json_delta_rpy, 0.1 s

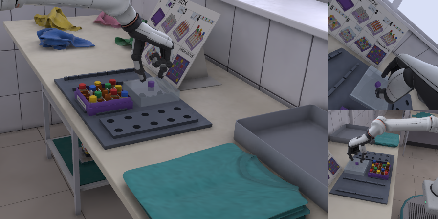R 744 75 948, 4 1 -100, 100 1 4, 25, tips 21 34 177, 22 99 178, 9 62 106, -14 57 93, -30 55 84. Base. Camera 138 -1096 1460, 44 79 -43, 88 -47 5

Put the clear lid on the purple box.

{"arm": {"position": {"x": 0.1, "y": 0.4, "z": -4.6}, "grip": 0.12}}
